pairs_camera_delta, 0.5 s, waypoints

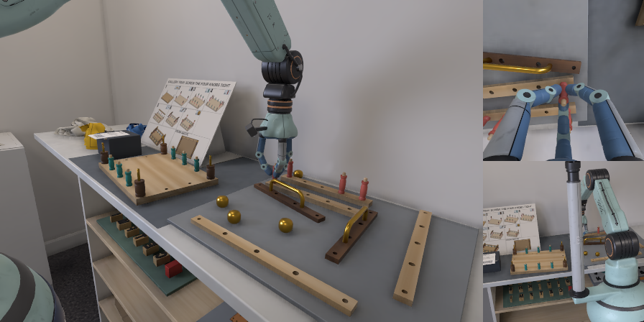R 87 25 706, -3 95 30, -17 -30 94, 9, tips 0 -12 146, 10 6 146, -12 7 146. Base. Camera 284, 3 -95 -30

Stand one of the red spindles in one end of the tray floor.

position x=+2 y=-26 z=-8 grip=-9 thumb thumb_x=+0 thumb_y=+10 thumb_z=-5 index index_x=-14 index_y=-8 index_z=-8 middle middle_x=+13 middle_y=-8 middle_z=-8 | base forward=+0 left=+0 turn_left=+0.0
